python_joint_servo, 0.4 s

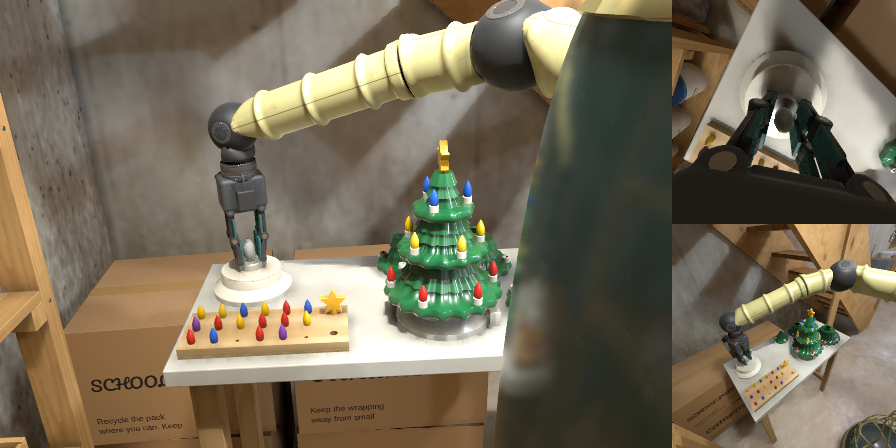R joints 100 8 61 57 -67 -73 -131, 949 32 80, 1 -1 -100, -10 -100 1, 28. Torso joints 621. Base. Camera -21 276 504, 85 -37 -36, -42 -91 -6
arm.servo_j([1.739, 0.132, 1.066, 0.991, -1.164, -1.271, -2.287])
arm.gripper.move(0.028)
torso.move(0.621)
base.move(0.000, 0.000, 0.000)

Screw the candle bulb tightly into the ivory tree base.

arm.servo_j([1.739, 0.133, 1.065, 0.992, -1.163, -1.270, -2.286])
arm.gripper.move(0.016)
